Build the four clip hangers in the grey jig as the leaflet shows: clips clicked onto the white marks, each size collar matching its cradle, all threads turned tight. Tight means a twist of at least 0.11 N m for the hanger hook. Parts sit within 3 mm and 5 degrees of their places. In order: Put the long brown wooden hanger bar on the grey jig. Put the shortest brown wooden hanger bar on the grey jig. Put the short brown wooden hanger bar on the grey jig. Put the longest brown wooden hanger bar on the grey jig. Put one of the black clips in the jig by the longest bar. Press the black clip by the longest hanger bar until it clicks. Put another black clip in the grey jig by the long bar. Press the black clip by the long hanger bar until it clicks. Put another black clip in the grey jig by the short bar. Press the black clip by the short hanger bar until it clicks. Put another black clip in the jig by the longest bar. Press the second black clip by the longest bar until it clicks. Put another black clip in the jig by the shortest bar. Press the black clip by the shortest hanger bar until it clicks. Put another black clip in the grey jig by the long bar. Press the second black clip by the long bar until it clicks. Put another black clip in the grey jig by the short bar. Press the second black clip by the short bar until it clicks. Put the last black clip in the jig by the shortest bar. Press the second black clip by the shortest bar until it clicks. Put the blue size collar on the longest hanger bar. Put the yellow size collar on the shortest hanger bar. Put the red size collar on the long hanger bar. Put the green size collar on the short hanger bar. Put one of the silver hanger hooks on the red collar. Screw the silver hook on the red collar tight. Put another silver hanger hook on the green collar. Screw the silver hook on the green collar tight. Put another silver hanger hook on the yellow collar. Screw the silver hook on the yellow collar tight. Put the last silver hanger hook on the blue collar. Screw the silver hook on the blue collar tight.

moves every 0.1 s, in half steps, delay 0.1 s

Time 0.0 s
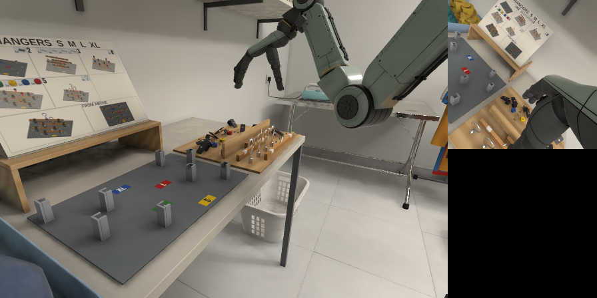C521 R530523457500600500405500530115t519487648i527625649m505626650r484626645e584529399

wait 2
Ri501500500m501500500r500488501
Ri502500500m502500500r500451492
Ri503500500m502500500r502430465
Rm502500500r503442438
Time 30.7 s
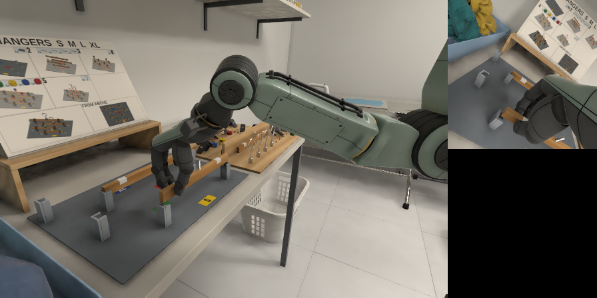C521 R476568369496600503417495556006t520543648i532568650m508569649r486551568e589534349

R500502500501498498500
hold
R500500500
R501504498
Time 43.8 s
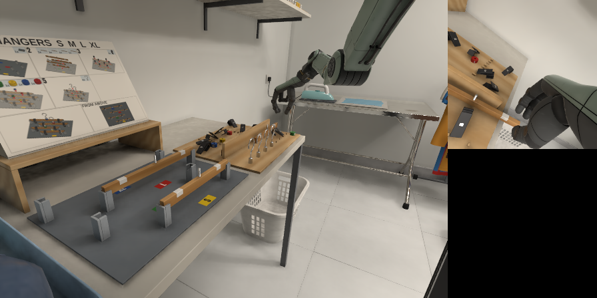C521 R571562544499600503417497556024t519535649i531578650m508577650r487549580e593509442

R480532504497488497500
R493516502
hold
hold
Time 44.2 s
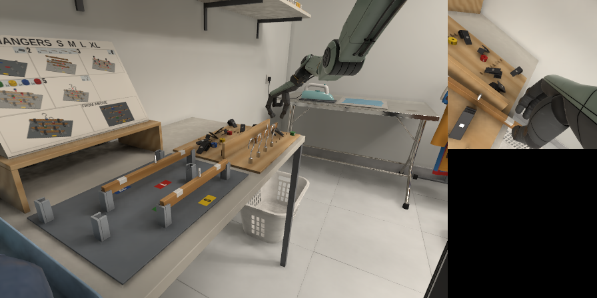C521 R567567545501600500413501549024t519535649i531578650m508577650r487549580e591502449

hold
R490520497501498503500
R481540494
R481548494
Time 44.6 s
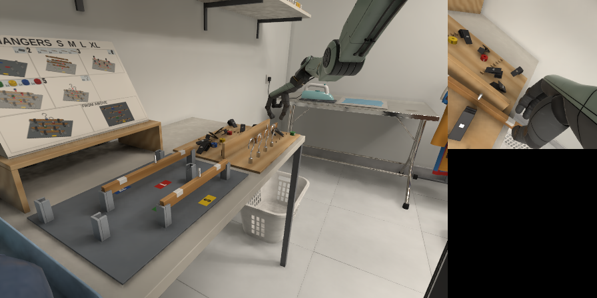C521 R566570544500600501412499548024t519535649i531578650m508577650r487549580e591502449

R486544498500498500500
R492536499
R496528499
R500516500
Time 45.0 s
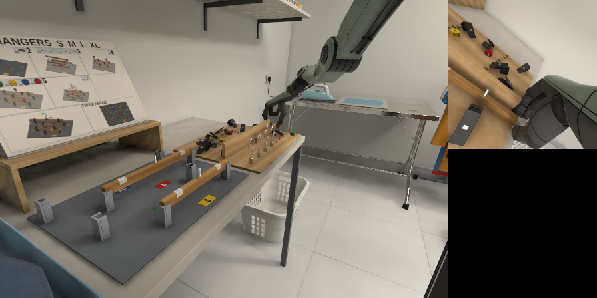C521 R563579544500600500412500548024t519535649i531578650m508577650r487549580e590500451

hold
hold
hold
Rt500502500i500499500m500499500
Rt500505500i500496500m500495500
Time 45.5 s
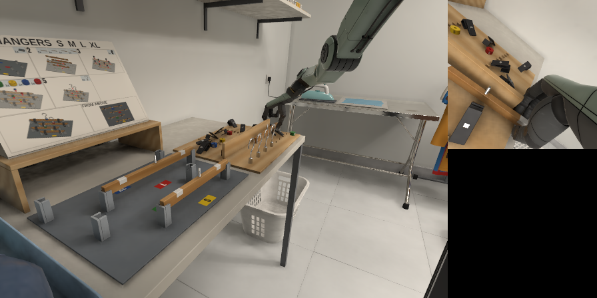C521 R563581544500600501412499548024t519535649i531578650m508577650r487549580e590499451

Rt500505500
Rt500505500i500496500m500495500
Rt500505500i500496500m500495500
Rt500504500i500496500m500495500
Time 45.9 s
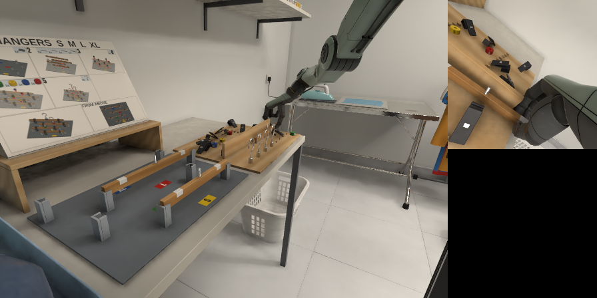C521 R563581544500600501412499548013t519540649i531573650m508572650r487549580e590499451

Rt500505500i500496500m501500500
Rt500499500i500495500m500501500
Rt501506498i500498499m500496498
Rt502517494i498493497m499490496r500500497
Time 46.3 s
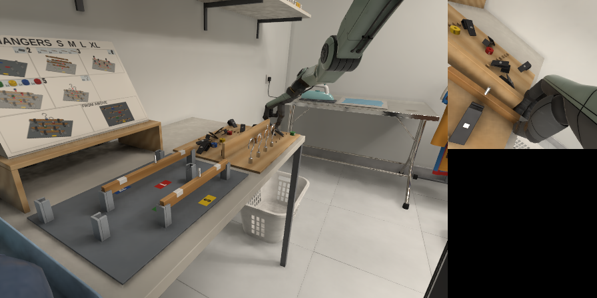C521 R563580544499600501412499548010t519541649i531570650m508571650r487549580e590499451

Rt503528489i498489495m499487494r500500496
Rt503529488i498487495m499486494
R500496500r500500497
R498484499r500500497
